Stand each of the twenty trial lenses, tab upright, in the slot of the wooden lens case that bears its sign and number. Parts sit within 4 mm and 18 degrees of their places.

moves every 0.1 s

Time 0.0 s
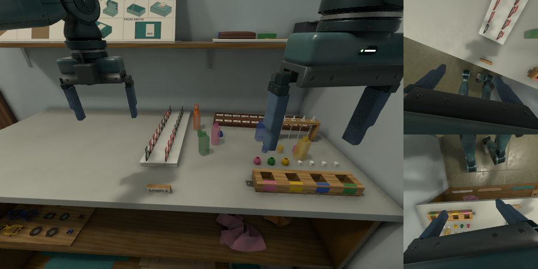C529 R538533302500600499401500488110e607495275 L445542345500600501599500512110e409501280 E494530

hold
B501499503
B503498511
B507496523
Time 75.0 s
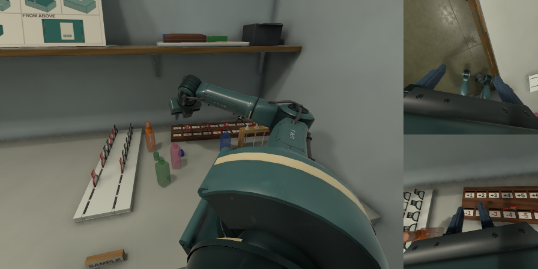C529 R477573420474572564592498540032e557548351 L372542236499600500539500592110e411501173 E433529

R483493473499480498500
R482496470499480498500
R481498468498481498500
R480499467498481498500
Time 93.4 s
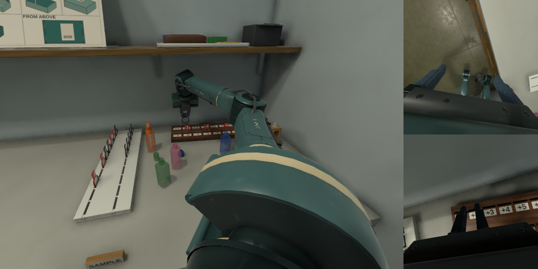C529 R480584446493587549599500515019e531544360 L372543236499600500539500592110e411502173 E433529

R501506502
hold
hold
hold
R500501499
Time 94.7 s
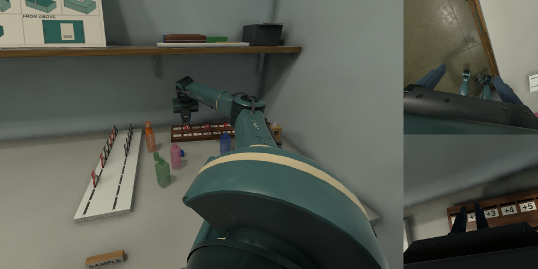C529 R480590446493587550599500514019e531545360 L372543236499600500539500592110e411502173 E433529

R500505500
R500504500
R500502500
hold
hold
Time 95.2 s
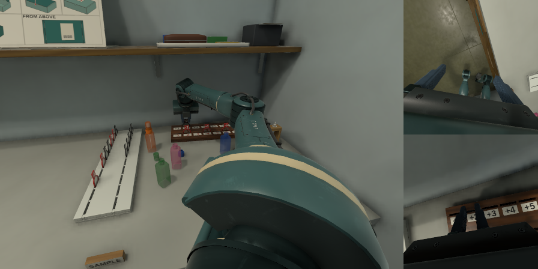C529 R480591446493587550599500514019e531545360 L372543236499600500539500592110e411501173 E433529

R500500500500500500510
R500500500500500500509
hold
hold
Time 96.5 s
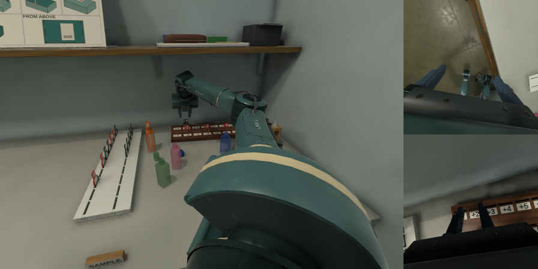C529 R479583444490586549598501518032e532544360 L372543236499600500539500592110e411501173 E433529

R481486486501487502500
R475492486502484502500
R470497485502482503500
R468499483502481503500
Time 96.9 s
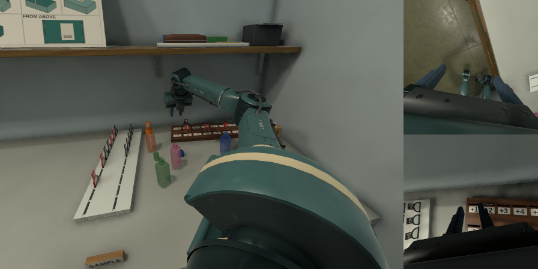C529 R468580438476585548591503541032e534544359 L372543236499600500539500592110e411502173 E433529

R465499480502480503500
R463499477502480503500
R462498473502481503500
R462496470502481503500
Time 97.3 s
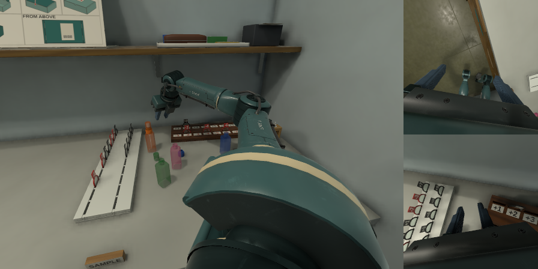C529 R454579429461582542578505562032e534544359 L372543236499600500539500592110e411502173 E433529

R463494467502481503500
R464493463502480503500
R466491460502480503500
R468491457502481503500
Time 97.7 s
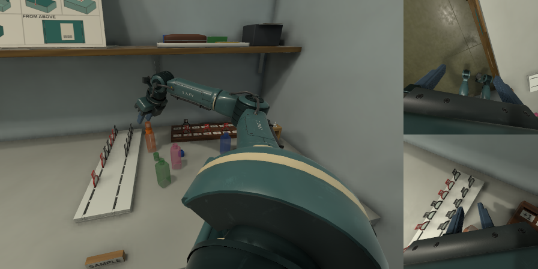C529 R438576412446579530554505584032e533545360 L372543236499600500539500592110e411502173 E433529

R471491456502481503500e498496500 Le501500500
R473492457501481503500
R475495459501481503500
R476499460502480502500
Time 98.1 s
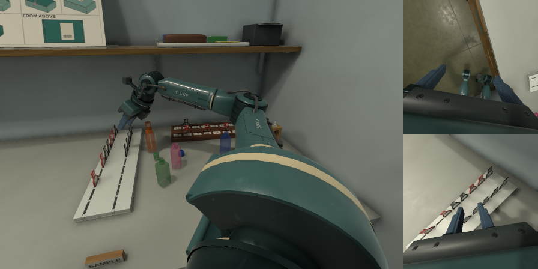C529 R426573393437576515529505596032e532543360 L372543236499600500539500592110e411501173 E433529

R477502462502480502500
R478504464502480503500
R480509467502481503500
R483511471502481503500
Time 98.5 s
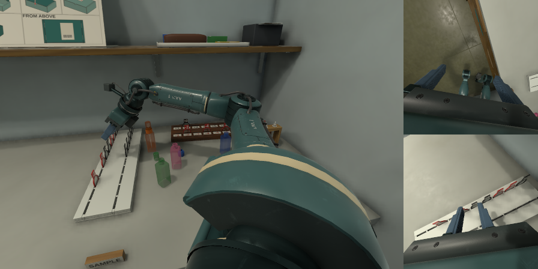C529 R418575379432573499500502600032e528544360 L372543236499600500539500592110e411501173 E433529

R485514475502482503500
R488517480501484503500
R490518486501488502500
R493517492501492501500
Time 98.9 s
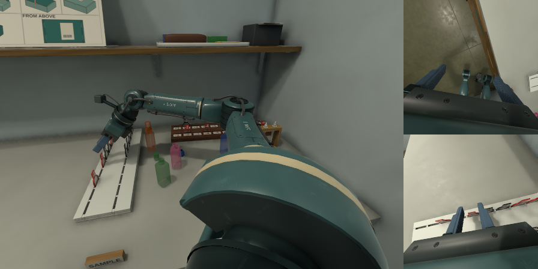C529 R413582371431571485479500598032e524547361 L372543236499600500539500592110e411501173 E433529

R496512497
R499506499500499500500
R500502500
R500501500
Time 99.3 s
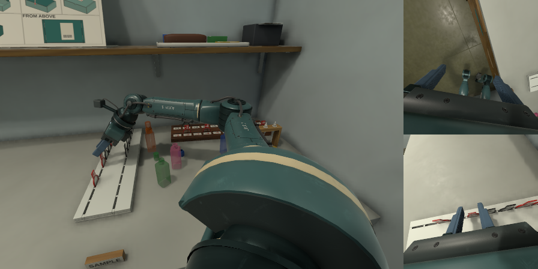C529 R412585370431571484477500597032e523547361 L372543236499600500539500592110e411501173 E433529

hold
hold
R500506500
R500512500500499500495
R500514500
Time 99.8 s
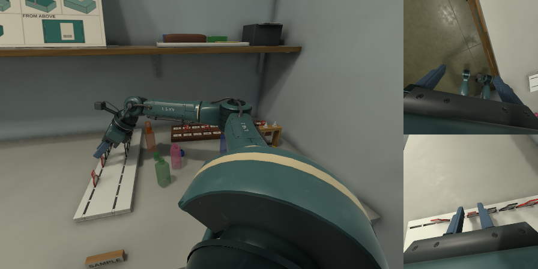C529 R412587370431571484477500597027e523548361 L372543236499600500539500592110e411501173 E433529

R501511500500500500500
hold
R500502500
hold
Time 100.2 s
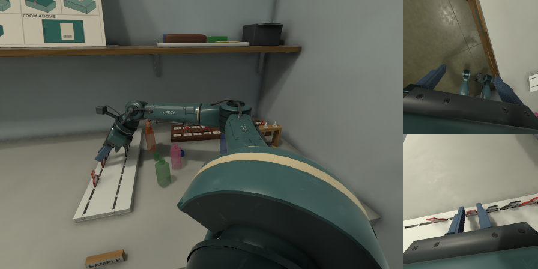C529 R412590370431571484477500597027e523549361 L372543236499600500539500592110e411501173 E433529

R500500500500500500489
hold
hold
hold
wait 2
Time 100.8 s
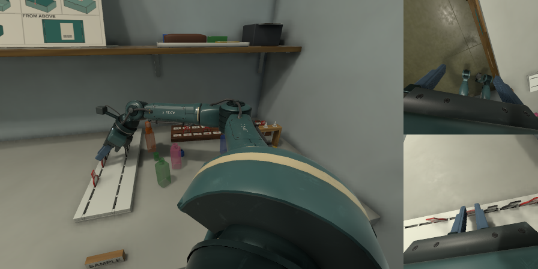C529 R412590370431571484477500597019e523549361 L372543236499600500539500592110e411501173 E433529

R500496500
R500492500
R500485500
R501480500
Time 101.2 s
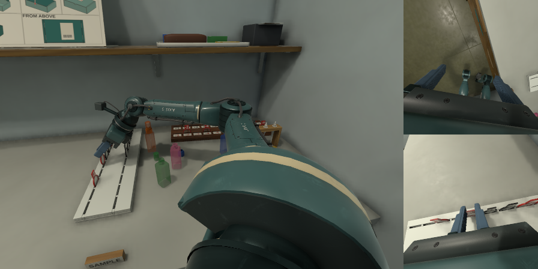C529 R412587370431571484477500597019e523548361 L372543236499600500539500592110e411501173 E433529

R509478500500503500500
R517478502500507500500
R525479505500511500500
R529481507499513500500
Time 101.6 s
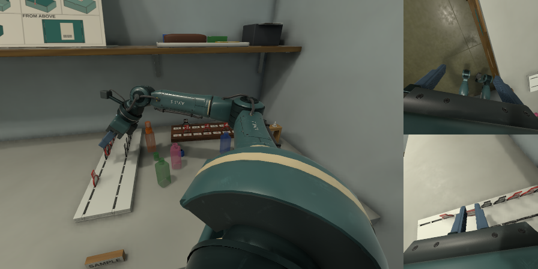C529 R419578371430571491486499599019e531546360 L372543236499600500539500592110e411501173 E433529

R533483510499514500500
R536485513500516500500
R539487515500517500500
R541489517500518500500
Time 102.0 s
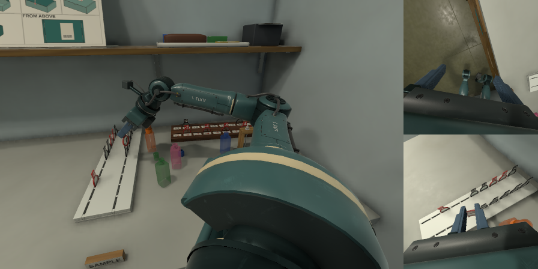C529 R434571377429570507509500600019e545544356 L372543236499600500539500592110e411501173 E433529

R543491520500519500500e533501487
R545493523499519500500e532503485
R547495525499519500500e531503484
R548496527500520500500e529501482
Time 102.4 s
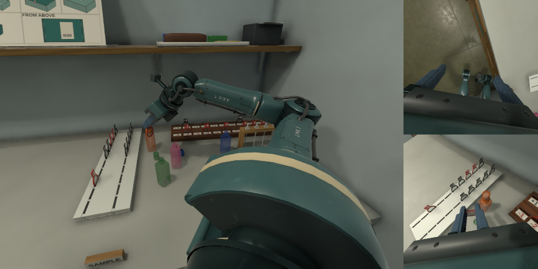C529 R455567388435570528540500592019e559544350 L372542236499600500539500592110e411501173 E433529

R549499528500520499500e527501482
R550500530500520499500e525501482
R550501531500519500500e523501482
R550503532500519500500e520501483
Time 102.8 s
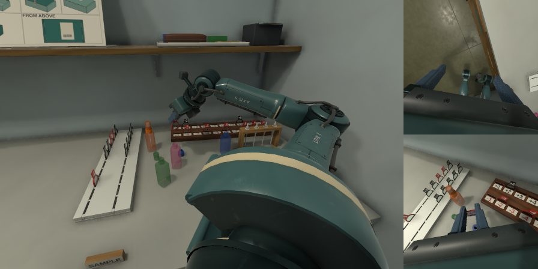C529 R476567401445570545564500577019e570545342 L372542236499600500539500592110e411501173 E433529

R550504532500520500500e517500485
R550505532500520500500e514500487
R549506532500519500500e511499489
R547508531500519500500e508499492
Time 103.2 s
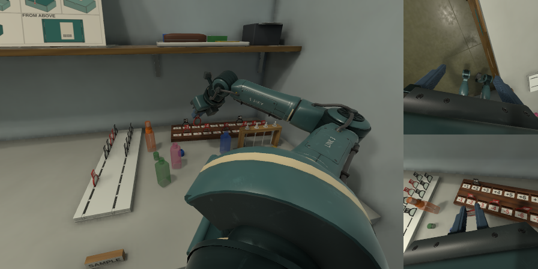C529 R494568413458570557581500559019e576545336 L372542236499600500539500592110e411501173 E433529

R544509529500519500500e505499495
R540510528500518500500e503500498
R534512527500517499500e500500501
R528515525500516499500
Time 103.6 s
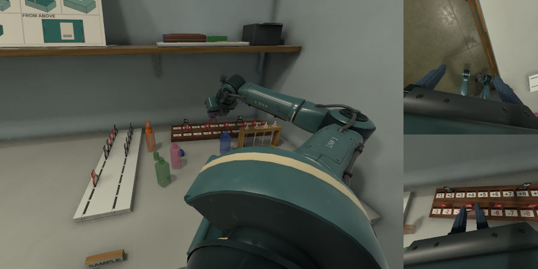C529 R513574426477571567594500533019e577545335 L372542236499600500539500592110e411501173 E433529

R519516522500514500500
R513518519500512500500
R505518514500510500500
R500516510500508500500
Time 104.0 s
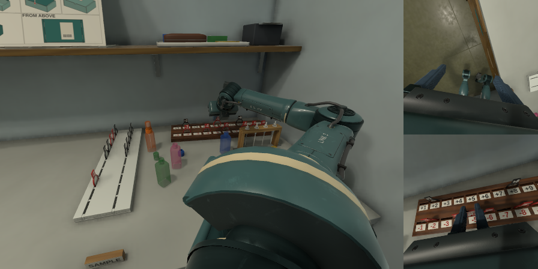C529 R518580433487571570598500518019e574544338 L372542236499600500539500592110e411501173 E433529

R498511505
R499506502
hold
R500501500
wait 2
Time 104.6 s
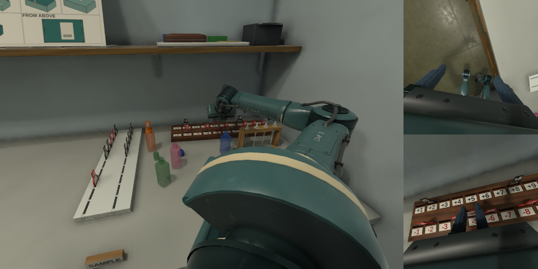C529 R517583434490571570599500514019e573544339 L372542236499600500539500592110e411501173 E433529

hold
R500501500
R500503500500501500500
R500504500
R499505500
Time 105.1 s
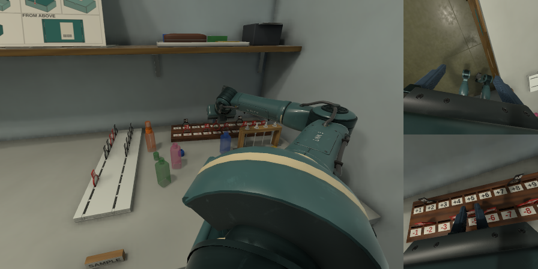C529 R517585434490571570599500514019e573544339 L372542236499600500539500592110e411501173 E433529

R500505500
R500505500
R500506500
R500506500
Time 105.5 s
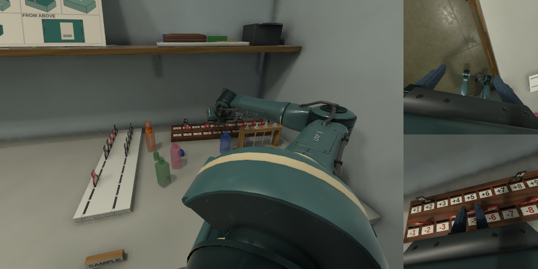C529 R517587434490571570599500514019e573544340 L372542236499600500539500592110e411501173 E433529

R500505500
R500504500
R500503500
hold
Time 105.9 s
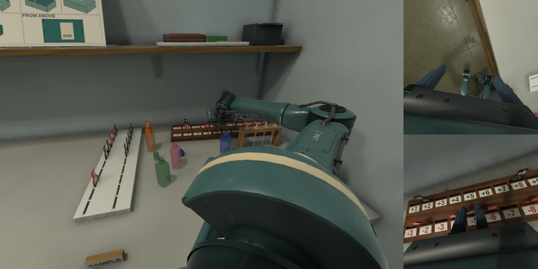C529 R517589435490571570599500514019e573544340 L372542236499600500539500592110e411501173 E433529

hold
hold
R500500500500500500510
R500500500500500500509
hold
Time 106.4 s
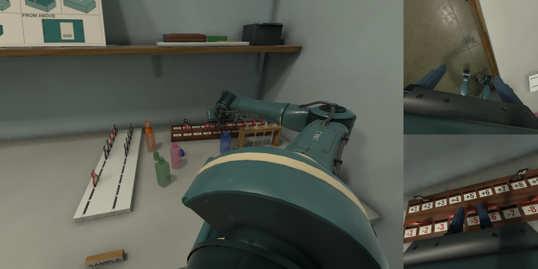C529 R517589435490571570599500514029e572544340 L372542236499600500539500592110e411501173 E433529

hold
hold
hold
hold
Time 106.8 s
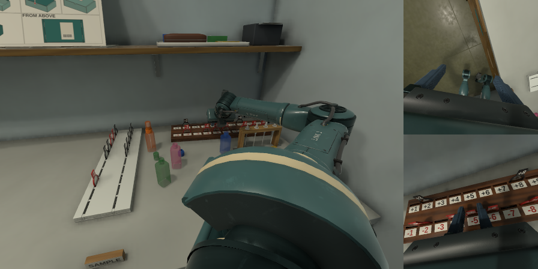C529 R517589435490571570599500514028e572544340 L372542236499600500539500592110e411501173 E433529

hold
hold
hold
R500495500500500500504
R500489500
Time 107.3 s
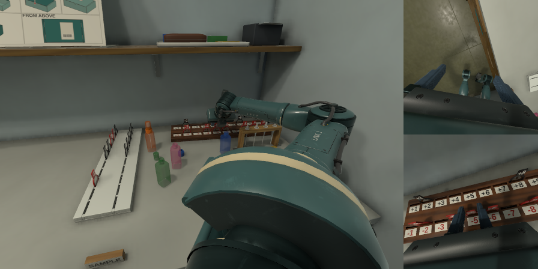C529 R517588435490571570599500514029e573544340 L372542236499600500539500592110e411501173 E433529

R500481500e501502499
R501476500e501503499
R500478500
R500485500
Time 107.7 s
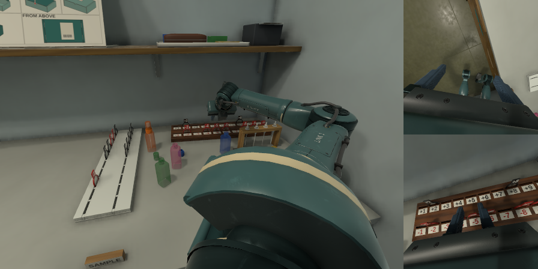C529 R517580434490571570599500514032e573545339 L372542236499600500539500592110e411501173 E433529

R500493500
hold
R500499500
hold
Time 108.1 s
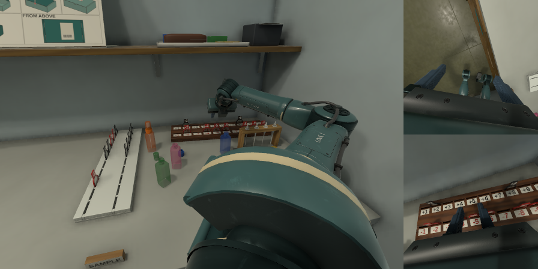C529 R517578434490571570599500514032e573544340 L372542236499600500539500592110e411501173 E433529

B500500501
B498499510
B496497526
B493495544
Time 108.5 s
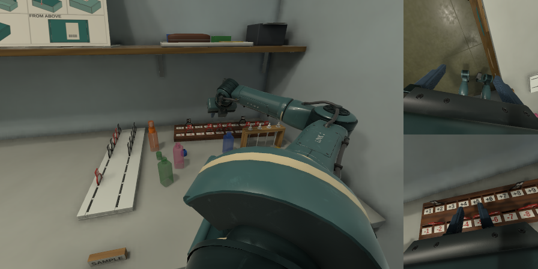C529 R517578434490571570599500514032e571544340 L372543236499600500539500592110e412501172 E433529

B491494557
R500500500 B489493564
B490493564
B491493557
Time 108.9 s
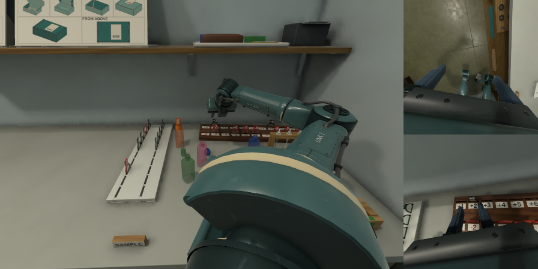C529 R517577435490571570599500514032e571545341 L372543236499600500539500592110e413501171 E433529

B493495543
B496497525
hold
hold
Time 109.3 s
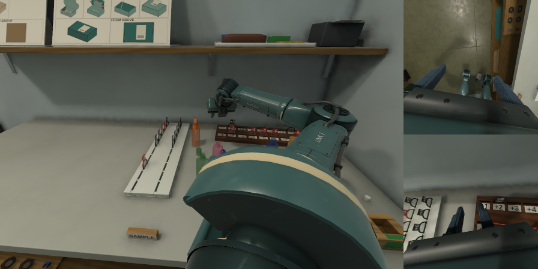C529 R517577435490571570599500513032e573544340 L372542236499600501539500592110e411501173 E433529

hold
hold
hold
R495500502499495499500
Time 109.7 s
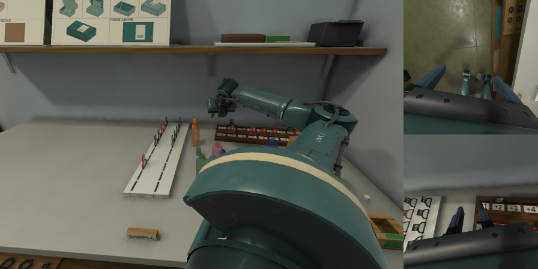C529 R517578434490571570599500514032e573544340 L372542236499600500539500592110e411501173 E433529

R490501504498489497500
R486501506497485496500
R483501507496483496500
R479501508496482496500
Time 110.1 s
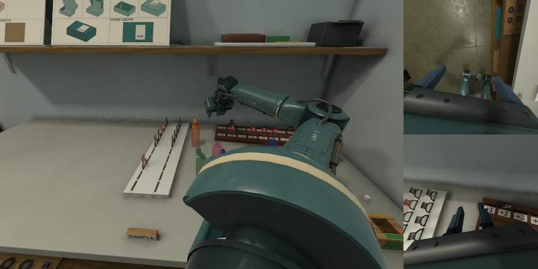C529 R512578437481574564594496533032e569544343 L372542236499600500539500592110e411501173 E433529

R477502508496481496500
R476502507496481495500
R475501506496481495500
R473501504496481495500
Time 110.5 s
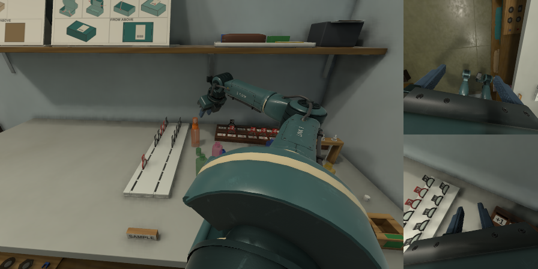C529 R502579440470580552582493557032e561544349 L372542236499600500539500592110e411501173 E433529

R473501503496481496500
R473502501496481496500
R474503498496482495500
R474503494497482495500
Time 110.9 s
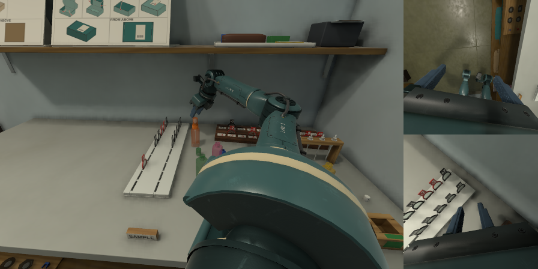C529 R492580440463584539565493576032e549544355 L372542236499600500539500592110e411501173 E433529

R475503492497481495500
R476504489496481495500
R477504487496482495500
R479503485496482496500
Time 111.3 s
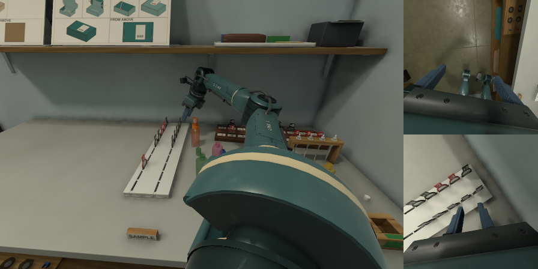C529 R480582435461589522539494592032e539544358 L372542236499600500539500592110e411501173 E433529

R481503483496482496500
R483503483496482496500
R485502485496484496500
R488502487497488497500
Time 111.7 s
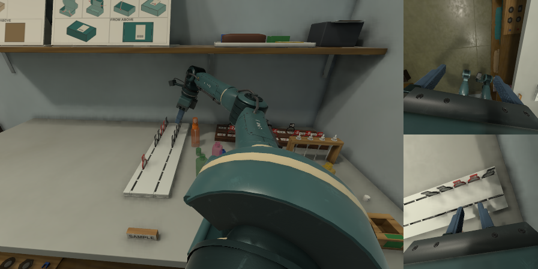C529 R473583428462592507514499599032e531544360 L372542236499600500539500592110e411501173 E433529

R491503490498492498500
R496503494499496498500
R499503498
R500502500500500500500
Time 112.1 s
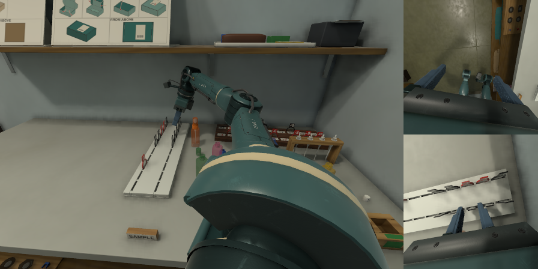C529 R470584425465594502506500600032e528544360 L372542236499600500539500592110e411501173 E433529

hold
hold
R500500500
R500502500
R500509500
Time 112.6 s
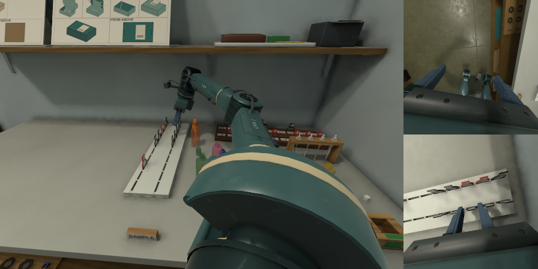C529 R470585425464593502506500600032e529544360 L372542236499600500539500592110e411501173 E433529

R500516500500500500495
R500516500
R500512500
R500506500
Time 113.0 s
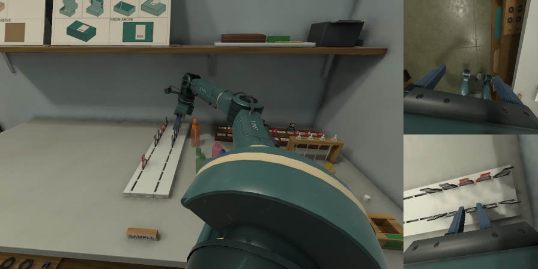C529 R470590425464593502506500600027e529545360 L372542236499600500539500592110e411501173 E433529

hold
hold
R500500500500500500489
hold
hold
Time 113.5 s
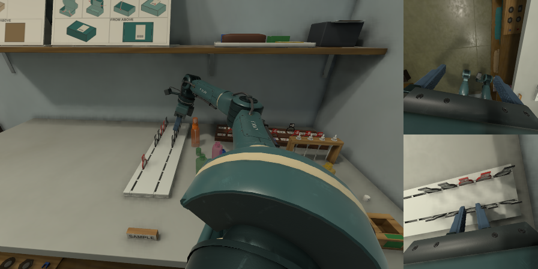C529 R470591425464593502506500600020e530545360 L372542236499600500539500592110e411501173 E433529

hold
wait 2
R500496500
R500491500
R500485500
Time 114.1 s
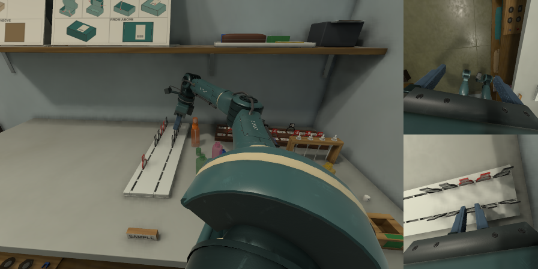C529 R470590425464593502506500600019e529545360 L372542236499600500539500592110e411501173 E433529

R502481500500501500500
R509483502500505500500
R518489505500509499500
R525495511501513499500
